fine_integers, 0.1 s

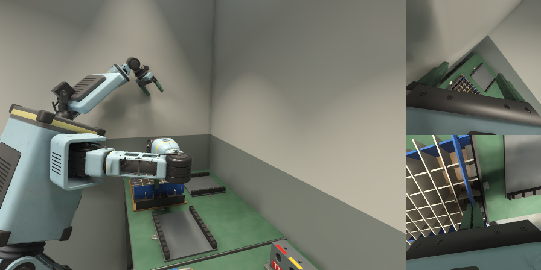R 393 -246 95, 0 0 -100, -53 -85 0, 1. L 666 66 539, 61 -18 -77, 2 -97 25, 110. Base. Camera -339 -1067 580, 79 59 -20, 60 -80 3
39262,-24637,9451,30154,-8738,-12,150,66562,6609,53950,27531,1516,9312,11000,0,0,0

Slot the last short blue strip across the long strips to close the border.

39248,-24626,7405,30157,-8746,6,50,66528,6593,53967,27525,1519,9309,11000,-3,4,0
